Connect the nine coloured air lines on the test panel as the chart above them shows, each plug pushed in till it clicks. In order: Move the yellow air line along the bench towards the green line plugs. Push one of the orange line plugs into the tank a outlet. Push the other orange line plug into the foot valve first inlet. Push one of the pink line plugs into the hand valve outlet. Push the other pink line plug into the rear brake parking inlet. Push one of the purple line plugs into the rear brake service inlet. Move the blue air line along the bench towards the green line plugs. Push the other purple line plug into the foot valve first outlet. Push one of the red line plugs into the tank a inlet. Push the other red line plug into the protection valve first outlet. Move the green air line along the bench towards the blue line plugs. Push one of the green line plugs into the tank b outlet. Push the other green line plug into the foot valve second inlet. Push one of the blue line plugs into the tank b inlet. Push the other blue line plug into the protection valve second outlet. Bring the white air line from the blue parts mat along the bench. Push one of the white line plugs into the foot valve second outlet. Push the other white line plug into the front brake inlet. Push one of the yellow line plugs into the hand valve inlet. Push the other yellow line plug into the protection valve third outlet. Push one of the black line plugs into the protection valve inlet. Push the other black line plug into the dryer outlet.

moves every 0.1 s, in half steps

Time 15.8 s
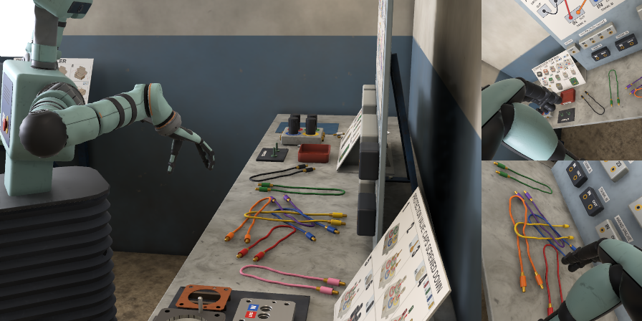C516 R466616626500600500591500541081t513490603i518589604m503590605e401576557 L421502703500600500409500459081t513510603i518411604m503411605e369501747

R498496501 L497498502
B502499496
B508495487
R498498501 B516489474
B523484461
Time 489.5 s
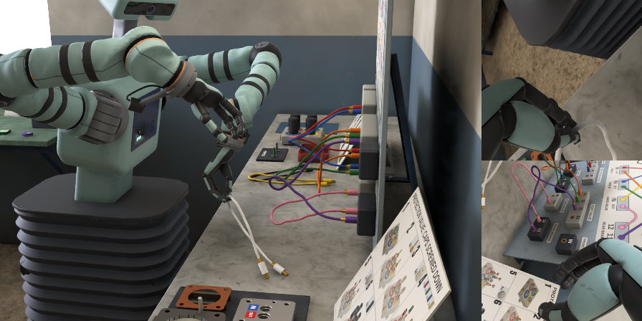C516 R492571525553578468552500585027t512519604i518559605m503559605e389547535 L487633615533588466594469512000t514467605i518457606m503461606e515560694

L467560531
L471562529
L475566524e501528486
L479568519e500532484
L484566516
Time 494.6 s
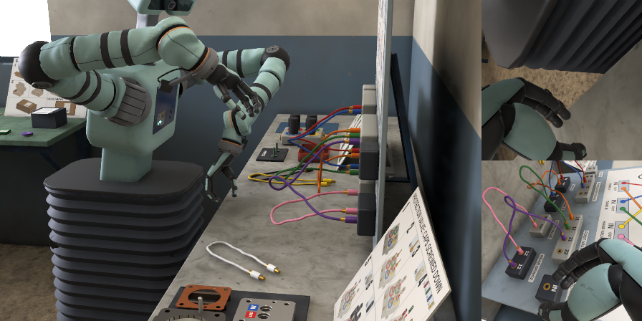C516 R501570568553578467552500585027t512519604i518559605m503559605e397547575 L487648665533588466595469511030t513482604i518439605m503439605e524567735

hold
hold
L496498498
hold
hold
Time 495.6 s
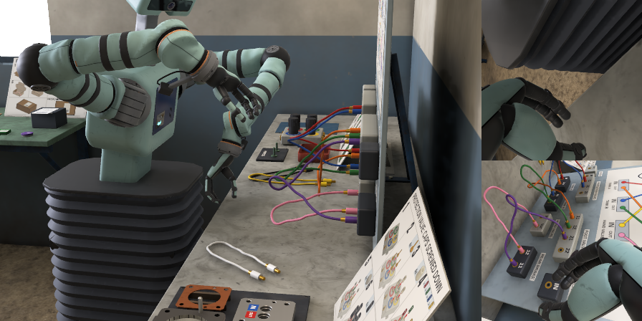C516 R500572566553578468552500585027t512519604i518559605m503559605e397547575 L487648664533588467594469511030t513482604i518439605m503439605e524567735

R503524512 L504466507t501492499i500504500
R506550515 L517444513t500499500i500501500
R508574518 L529424522t501491498i500505499m500503499
R514584520 L541420534t500503500i500499500m500500501
R518586522 L549422543t500503501m500499501
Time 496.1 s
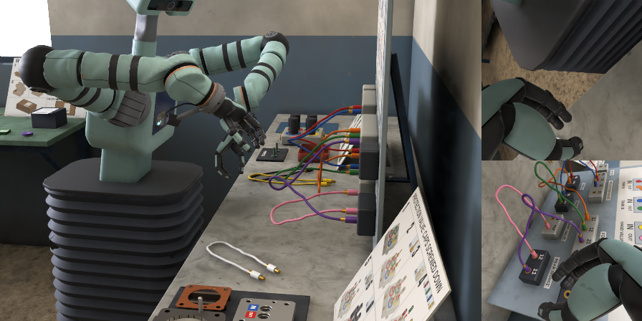C516 R504590570553578468552500585027t512519604i518559605m503559605e398547575 L495631670533588466594469511022t513477603i518443605m503442605e524558746

R522586522 L553428550
R525584522500502500500 L554432556
R525584527501508497500 L555436561
R524580525501514497500 L551442563500498500500
R518562522501514497500 L540456551500494500500
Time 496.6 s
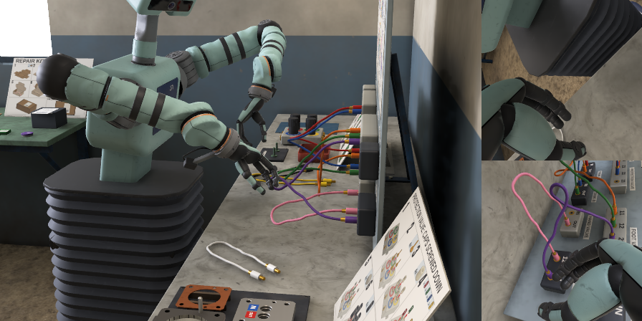C516 R511614576552578465558498582027t512519604i518559605m503559605e408551570 L510614685533588466594469513027t513481605i518441605m503441606e521551769

R511544519500510496500 L528468539499490503500
R508536514500510496500 L522474533499488503500
R506534515501510497500 L521476532498488501500
R506534515501510497500 L520476534497486502500
R505534516501510497500 L520476534497484502500
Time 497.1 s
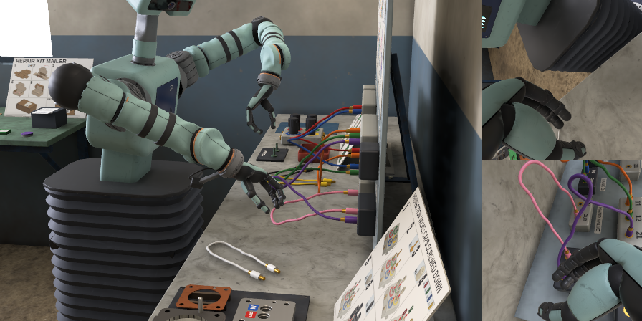C516 R513626580550577461565496576027t512519604i518559605m503559605e414555567 L516607694535588468593472525027t513481605i518441605m503441606e516549781

R504536519501510497500 L520476534497482502500
R506536518500510496500 L520476534497482502500
R506538518500512496500 L521476539497480502500
R500558523501516495500e521562485 L530468554494472501500
R497576530501520495500e520586483 L540458572490466503500
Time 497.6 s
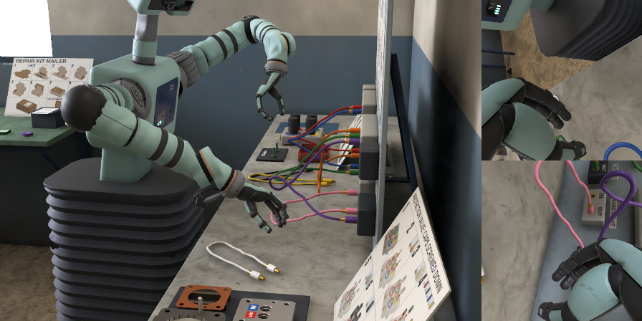C516 R515638584549576457572493569027t512519604i518559605m503559605e420565564 L523601704539587471587475543027t513481605i518441605m503441606e508548794

R491574528500524493500 L541456580490462503500
R489564525500522493500 L540458583490460503500
R490546515500516493500 L541460585489460502500
R494528506500510496500 L539460586491460501500
R497512502500506500500 L537462585493462500500
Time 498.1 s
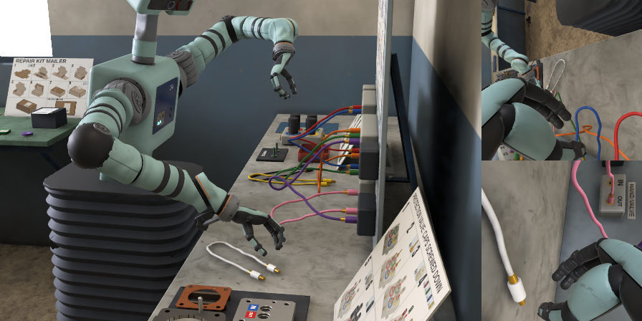C516 R513654589545574450583488555027t512519604i518559605m503559605e422585562 L536589730547586480562484577027t513481605i518441605m503441606e490549812

L534462585490462499500
L535464586489460497500
L533466587491460496500
L531466588491460496500
L531466588491460496500
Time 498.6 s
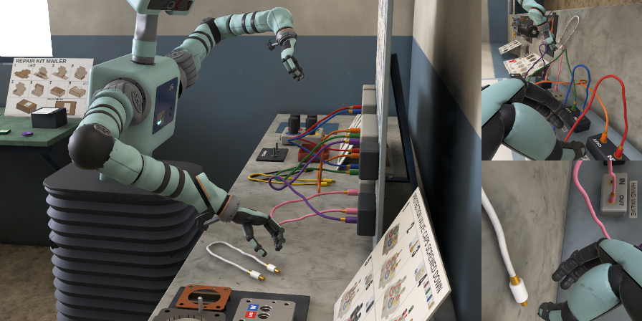C516 R513654589544574449583488554027t512519604i518559605m503559605e422585562 L545581752554583489532491594027t513481605i518441605m503441606e474551821

L530468589492460495500
L528470590492460495500
L528472590493460492500e467512510
L527474589493462492500e473514509
L525476581494470494500
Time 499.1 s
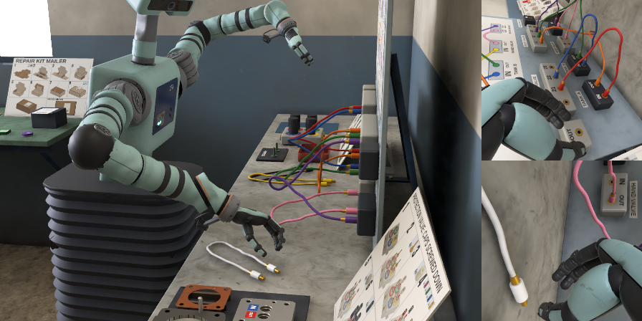C516 R513654589544574449583488555027t512519604i518559605m503559605e422585562 L554572780560580505492499600027t513481605i518441605m503441606e463554824

L523482570497478495500
L517490548501488497500
L510494529
L504494511
L499496503
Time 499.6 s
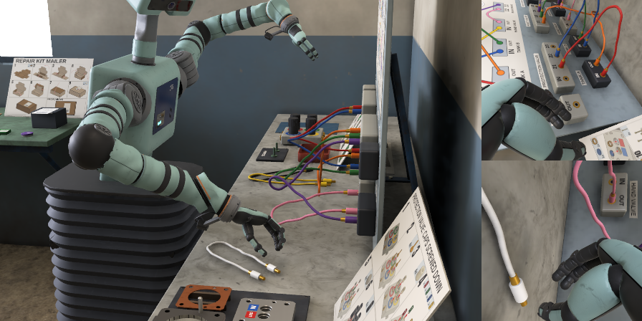C516 R513654589544574449583488554027t512519604i518559605m503559605e422585562 L558571789561579509485500599027t513481605i518441605m503441606e462554824

hold
hold
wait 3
L496496498
hold
hold
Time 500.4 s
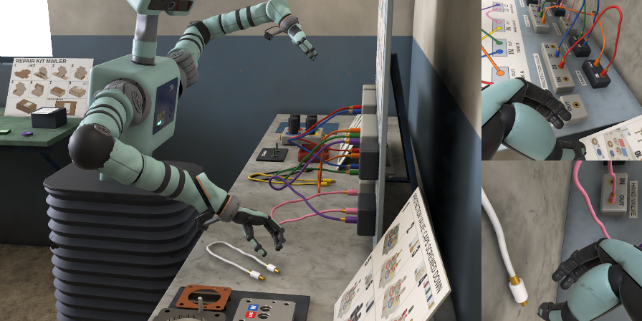C516 R513654589544574449583488554027t512519604i518559605m503559605e422585562 L558571789561579509485500599027t513481605i518441605m503441606e462554824

hold
R499514498499500498500
R499532498
R497534499499500498500
R497530499
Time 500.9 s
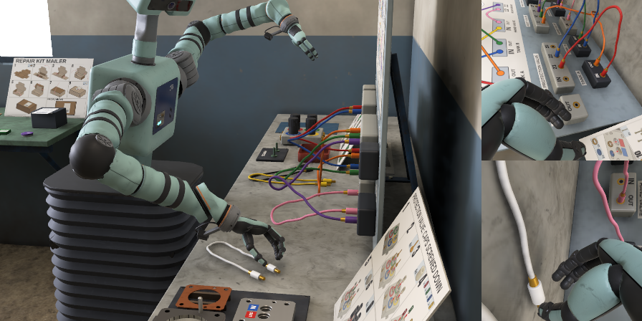C516 R513659589545573449583488555027t512519604i518559605m503559605e422590563 L558571789561579509485500599027t513481605i518441605m503441606e462554824

R498524501
R497518502
R498510501
R498506501
Rt501500500
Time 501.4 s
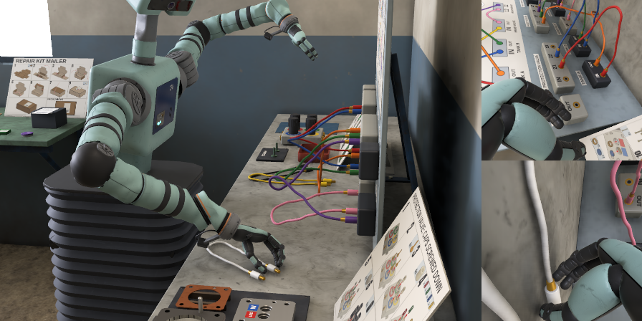C516 R513664589545573449583488555027t511519604i518559605m503559605e422595564 L558571789561579509485500599027t513481605i518441605m503441606e462554824

R499500498
hold
Rt503500500
Rt503502500i500498500m500498500
Rt502504500i500495500m500495500
hold
Rt502504500i500495500m500495500
Rt501503500i500494500m500495500
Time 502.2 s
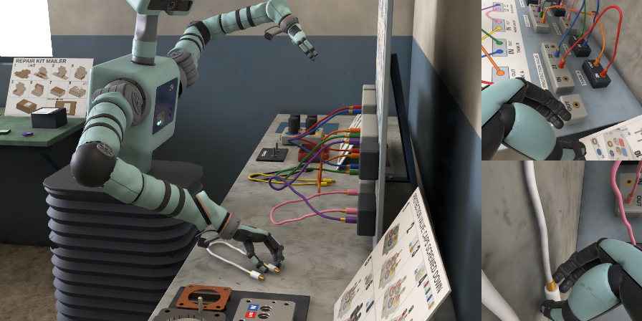C516 R513664589545573449583487555019t512523604i517556606m503553605e422595564 L558571789561579509485500599027t513481605i518441605m503441606e462554824

Rt501503500m500495500
Rt501503500i500493499m500495500
Rt501503500i500492499m500495500
Rt501501500i501492499m500495500
Rt500498501m501500500
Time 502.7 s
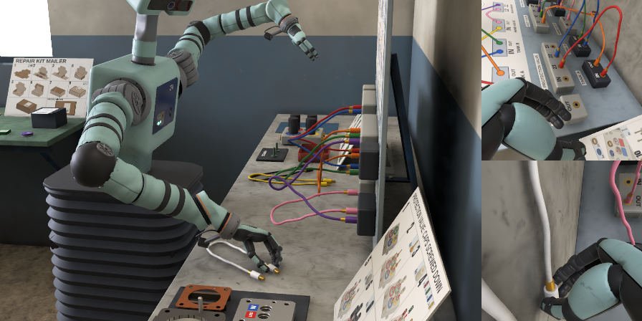C516 R514664589545573449583487555011t513525604i517550606m503547606e422595564 L558571789561579509485500599027t513481605i518441605m503441606e462554824

Rt500498500i501492499
Rt500504499i500495498m500498499
R496502498t501512497i499491497m500494498
Rt502519494i499487494m500492497 L498496497
Rt502519493i499486494
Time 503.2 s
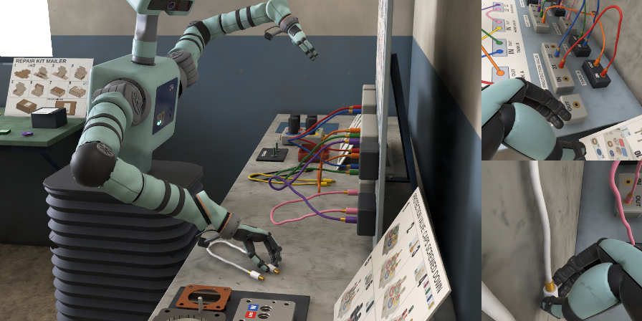C516 R513664589545573449583487555008t513526604i517548606m503546605e422595564 L558571789561579509485500599027t513481605i518441605m503441606e462554824

Rt502519493i499485494m500493497
R496500498
Rm501493497
Rt502518494
hold
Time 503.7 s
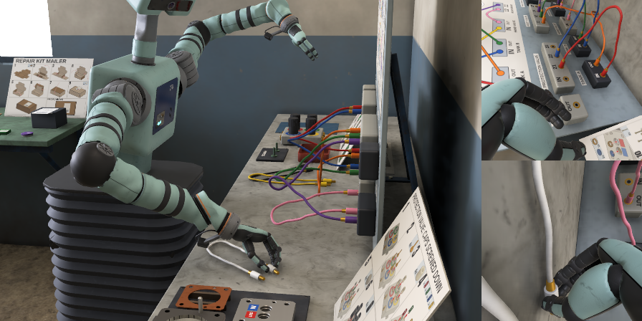C516 R513664589545573449583487555008t513527604i516548606m503546605e422595564 L558571789561579509485500599027t513481605i518441605m503441606e462554824

hold
R499486498500496500500
R499468498500492500500
R505436497502484499500t500513496i501490496m500495498
R511410496503476498500
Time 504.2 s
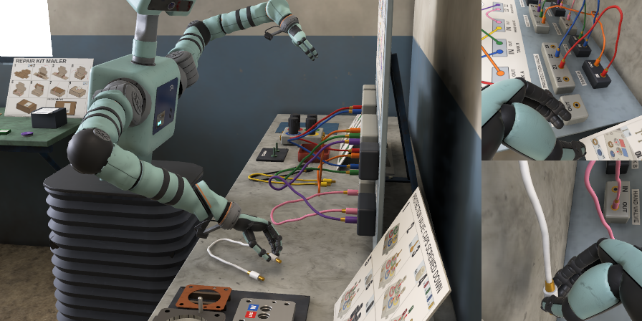C516 R514654588550573454577487562008t513526604i517548606m503545605e421587563 L558571789561579509485500599027t513481605i518441605m503441606e462554824

R520398498504472500500t500515495i501489495m500495497
R525398499504472500500t501517494i500488495m500494497
R529406502504474500500t501519493i499487495m501493496
R531416505503476501500
R529430506502480499500
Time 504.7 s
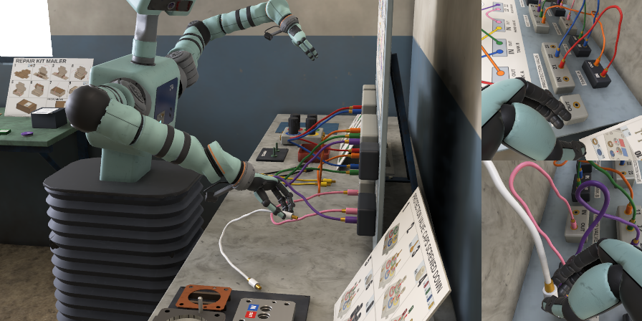C516 R522630589559575469560485578008t512526604i518547606m504546605e422566563 L558571789561579509485500599027t513481605i518441605m503441606e462554824

R520450507503486498500t501514496i499491496m500494497
R514466508502490499500t501513496
R512470509502492499500
R513472511502492499500
R512472509500492500500
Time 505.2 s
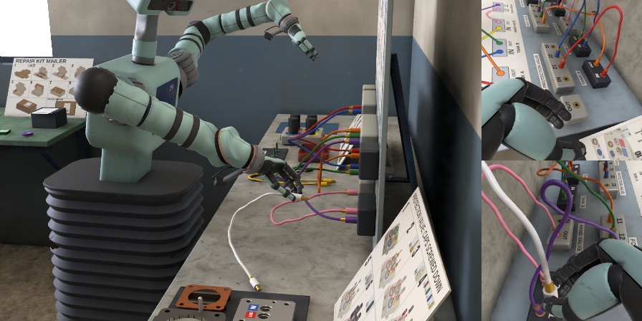C516 R527622592562574475553483583008t512526604i518547605m504546605e426557565 L558571789561579509485500599027t513481605i518441605m503441606e462554824

R511472507501492502500
R520460514503488501500t501515495
R538440529502480499500t501514496i499491497
R552428541501474502500
R561430548504472502500t501515495e563466528
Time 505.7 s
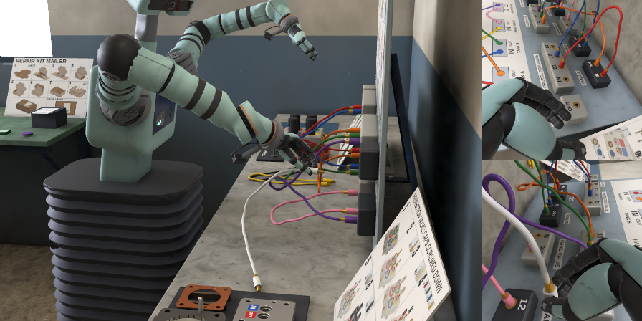C516 R538607600565575489537482591008t512526604i517548606m503546605e438542572 L558571789561579509485500599027t513481605i518441605m503441606e462554824

R564440546503474501500t501514496e565484524
R564452534503474501500t502516495i500490496e569498522
R556466520503478501500t502518494i500489495m500493496e561508517
R539482507502486499500t502519493i500488495
R521492499502494499500
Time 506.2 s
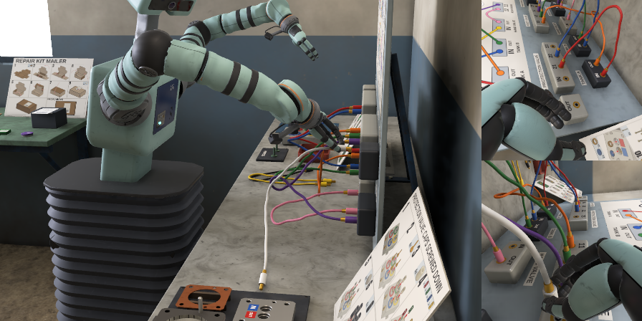C516 R553599607565576503519480596008t512526604i519547605m503546605e454541577 L558571789561579509485500599027t513481605i518441605m503441606e462554824

R506496499
R499496498501500497500
hold
hold
hold
hold
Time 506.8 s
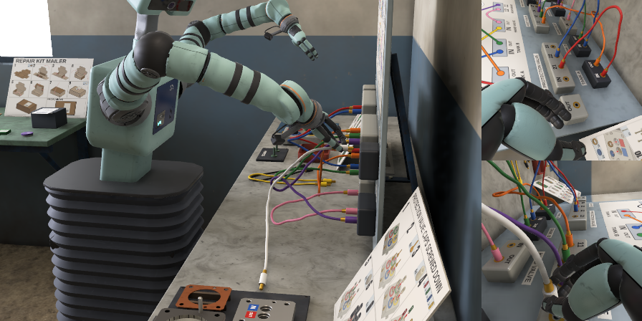C516 R553599607565576504519479596008t512526604i519547605m503546605e455542577 L558571789561579509485500599027t513481605i518441605m503441606e462554824

R497496499
hold
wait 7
Rt503519493m501492496
hold
hold
